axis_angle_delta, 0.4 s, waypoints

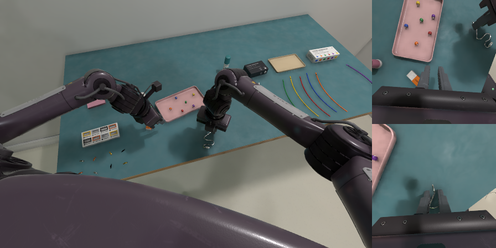R 499 40 824, 11 0 -99, -11 -99 -1, 17. L 455 235 874, 35 -26 -90, -60 -80 -1, 17. Camera 120 23 1475, 49 16 -86, 31 -95 0

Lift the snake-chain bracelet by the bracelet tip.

right position: 0.0 0.2 -0.7; rotation: 0.05 0.84 -0.54 8.7; gripper: 1.6
left position: 0.0 0.0 0.0
